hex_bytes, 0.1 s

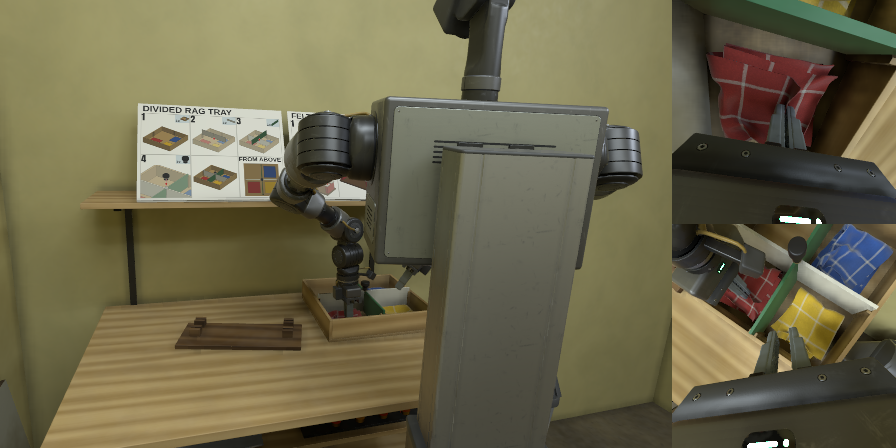R 220 469 1281, -43 88 22, 46 0 89, 16. L 65 588 1262, 7 100 -4, 29 -6 -95, 2. Base. Camera 614, 1 22 98, 100 -4 0

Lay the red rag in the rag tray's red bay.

800800800800800800DAA80181B7EF800800800FFF800800800
